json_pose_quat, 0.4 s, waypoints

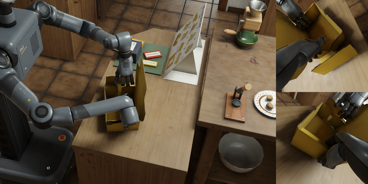R 633 -139 828, 4 0 -100, -23 97 -1, 3, tips 16 38 123, 24 57 124, 6 59 123, -14 60 120. L 557 128 889, -1 34 -94, -34 89 32, 0, tips 66 -95 80, 27 -81 105, 6 -84 111, -16 -79 106. Base. Camera 861 -1195 2179, -12 69 -72, 98 21 4
{"right": {"position": [0.633, -0.139, 0.828], "rotation": [0.020, -0.114, 0.993, -0.001], "gripper": 0.003, "thumb": [0.016, 0.038, 0.123], "index": [0.024, 0.057, 0.124], "middle": [0.006, 0.059, 0.123], "ring": [-0.014, 0.060, 0.120]}, "left": {"position": [0.557, 0.128, 0.889], "rotation": [0.025, -0.169, 0.971, 0.169], "gripper": 0.000, "thumb": [0.066, -0.095, 0.080], "index": [0.027, -0.081, 0.105], "middle": [0.006, -0.084, 0.111], "ring": [-0.016, -0.079, 0.106]}, "base": [0.000, 0.000, 0.000]}

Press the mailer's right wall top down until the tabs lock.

{"right": {"position": [0.634, -0.139, 0.825], "rotation": [0.018, -0.113, 0.993, 0.005], "gripper": 0.000, "thumb": [0.022, 0.071, 0.105], "index": [0.022, 0.038, 0.116], "middle": [0.006, 0.047, 0.117], "ring": [-0.014, 0.055, 0.119]}, "left": {"position": [0.551, 0.126, 0.876], "thumb": [0.067, -0.095, 0.079], "index": [0.027, -0.082, 0.105]}}
